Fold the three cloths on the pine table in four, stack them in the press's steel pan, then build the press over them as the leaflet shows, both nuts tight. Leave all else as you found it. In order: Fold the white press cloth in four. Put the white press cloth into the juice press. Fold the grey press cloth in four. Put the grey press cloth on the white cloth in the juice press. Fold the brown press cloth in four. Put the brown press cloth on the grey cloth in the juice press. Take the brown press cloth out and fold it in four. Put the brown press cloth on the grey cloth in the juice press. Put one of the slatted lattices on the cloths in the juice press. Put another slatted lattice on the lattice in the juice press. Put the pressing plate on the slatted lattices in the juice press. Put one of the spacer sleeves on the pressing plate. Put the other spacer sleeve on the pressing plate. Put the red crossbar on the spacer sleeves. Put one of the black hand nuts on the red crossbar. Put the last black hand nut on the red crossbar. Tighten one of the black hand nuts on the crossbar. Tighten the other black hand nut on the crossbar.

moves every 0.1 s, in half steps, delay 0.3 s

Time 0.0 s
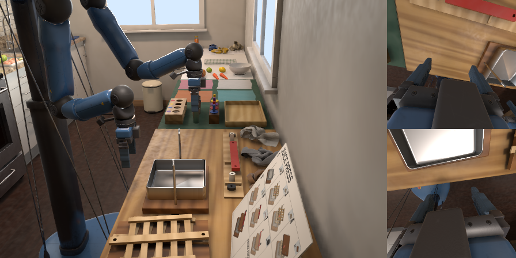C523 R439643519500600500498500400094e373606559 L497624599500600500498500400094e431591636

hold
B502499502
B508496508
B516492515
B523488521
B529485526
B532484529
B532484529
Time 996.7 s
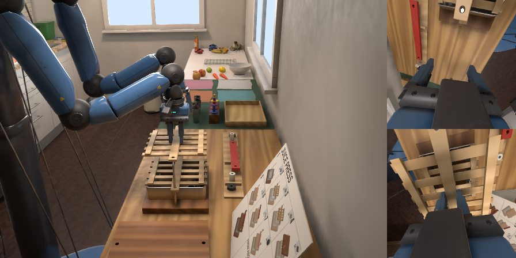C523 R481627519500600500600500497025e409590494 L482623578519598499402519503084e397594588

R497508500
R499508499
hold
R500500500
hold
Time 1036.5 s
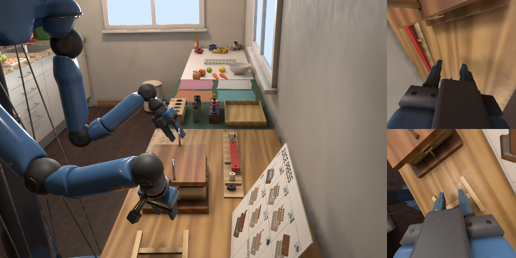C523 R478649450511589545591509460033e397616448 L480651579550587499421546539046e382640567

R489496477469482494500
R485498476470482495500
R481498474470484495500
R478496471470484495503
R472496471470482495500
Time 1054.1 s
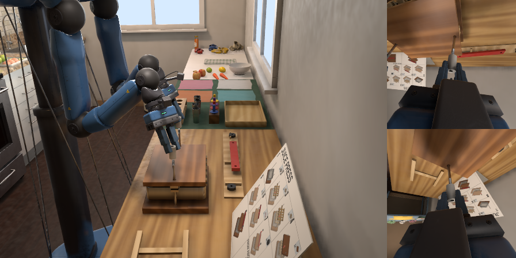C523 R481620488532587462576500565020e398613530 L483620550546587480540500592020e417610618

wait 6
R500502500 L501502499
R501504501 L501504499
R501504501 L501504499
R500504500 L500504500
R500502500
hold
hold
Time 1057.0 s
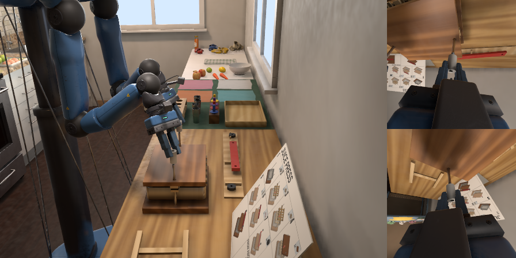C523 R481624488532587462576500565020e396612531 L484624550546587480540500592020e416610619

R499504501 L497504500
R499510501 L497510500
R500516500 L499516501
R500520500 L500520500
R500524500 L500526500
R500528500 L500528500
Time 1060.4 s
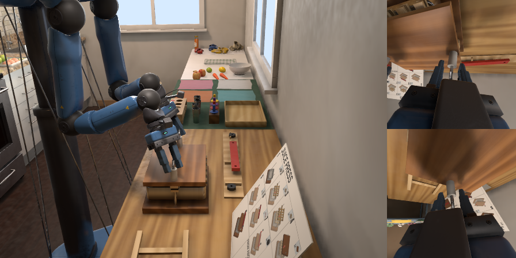C523 R481636489533587462576500565036e389612533 L483636550546587480540500592036e413611623

R500466500503506497500 L501468504497492503500
R504472499506508497500 L504476504496486507500
R509478494509512494500 L511482509496478510500
R512482489510516493503 L520484514493472513503
R514486486511518495500 L527488519491470514500
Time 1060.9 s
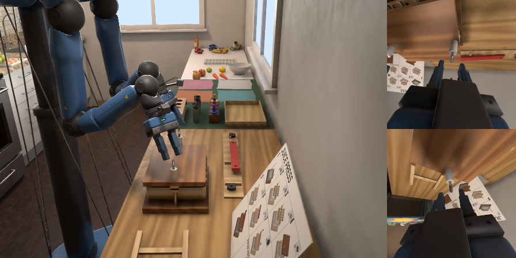C523 R480625489533587462577498563036e393612531 L483625551545587481536502593036e415610621

R519486485510518493500 L531490523493470513500
R519488482510518493500 L534492523493470513500
R517490483511518492500 L535494522491470514500
R517492486511516492500 L534498520491470514500
R516494488510516493500 L531502518493470513500
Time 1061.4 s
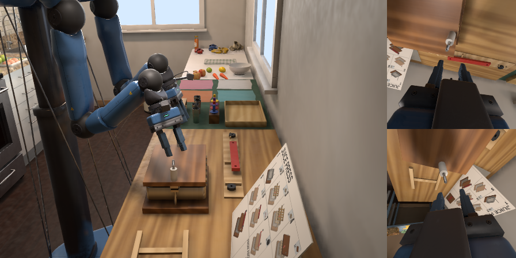C523 R485620485533588466587487548039e403613528 L490621556538591486506512599039e422608616

R514496489510518493500 L531504518493470513500
R513498488511518492503 L532508519493470513503
R514496489511516492500 L535510519493470513500
R514496489510516493500 L535512519491470514500
R514496489510518493500 L536514518491470514500
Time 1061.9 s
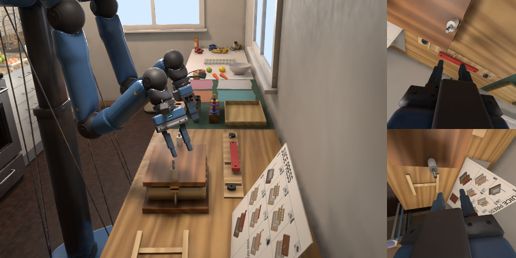C523 R489619482534589470592477533039e408612526 L498622561531595488478519596039e428606614

R514496489510518493500 L536518518493470513500
R514498489511518492500 L536520518493470513500
R514498489511518492500 L538522519493470513500
R512498489510516493500 L538522516493470513500
R512498489510516493500 L537524515493470513500
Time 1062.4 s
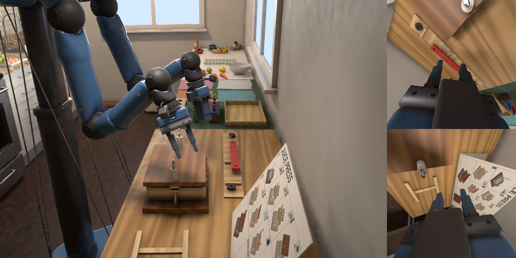C523 R493618479535590473593468514042e413612523 L508626566521597489449521584042e436603614

R513498490511518492500 L537526515491470511500
R513498490511518492500 L535526516490470513500
R511498492510516493500 L534526515491470514500
R511498492510516493500 L534528512493470513500
R511498492510516493500 L532532510493470513500
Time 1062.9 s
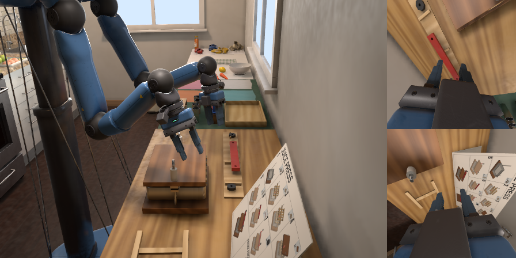C523 R497618475538590478591460493042e417611520 L520634571511598485423518561042e445599615

R509498492510516493500 L530536510493472513500
R509500492510516493500 L530542510493472510500
R509500492510516493500 L530550510493472510500
R509498494510516493500 L530554508491474511500
R509498494510516493500 L528556509491474511500
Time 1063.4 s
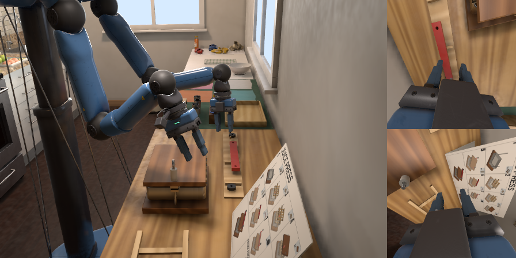C523 R500618473540589480587456476042e419610518 L528643574504598481408511538042e452596616

R507500496509514494500 L525552506493476510500
R504500496509512494500 L523548506494478508500
R504500496507510496500 L517538506497482506500
R503500497503506497500 L511526503499488504500
R500498500501502499500 L504512501
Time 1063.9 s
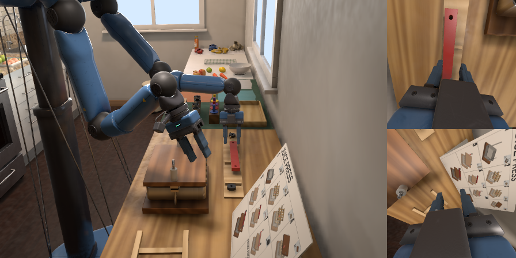C523 R502618472543589482579454460042e420610517 L536658576499597474401503514042e460590617

L501502501500498500500
hold
hold
R500500500
hold
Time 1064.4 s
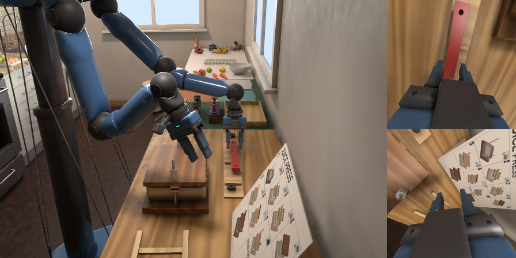C523 R503618471543588483577454455042e421610517 L538663576498596473400500506042e466585616

hold
R500500500
hold
R499500501
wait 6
L499504499
L499510499
L500514500
L501516499
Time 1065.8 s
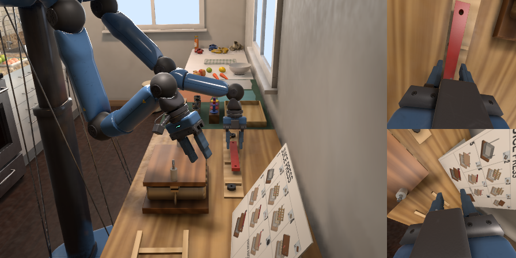C523 R503618471543588483577454456042e420610517 L538663576498596473400500506042e466585616

L501520499
L499520499
L500520500
L500518500
L500514500
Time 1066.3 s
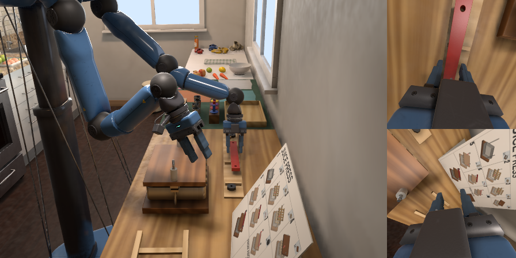C523 R503618471544588483577454456042e420610517 L538668576498596473400500506042e468582615

L499508499
hold
L500502500
L500500500
L500498500500500500460
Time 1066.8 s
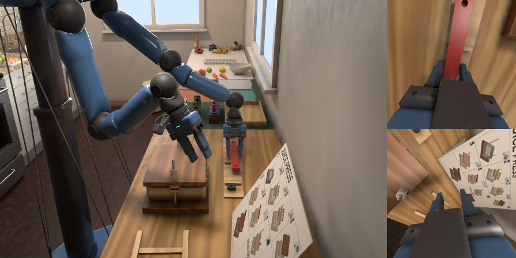C523 R503618471543588483577454456042e420610517 L538672576498596473400500506042e472577614

L499500501500500500460
L500500500500500500460
L499500501500500500467
hold
L500500500
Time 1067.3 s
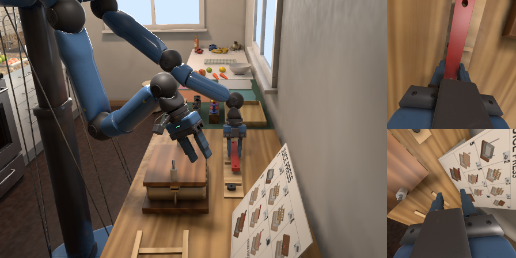C523 R503618471543588483577454456042e420610517 L538672576498596473400500506032e472577614

hold
hold
L500494500
L500488500
L499480501503500500500
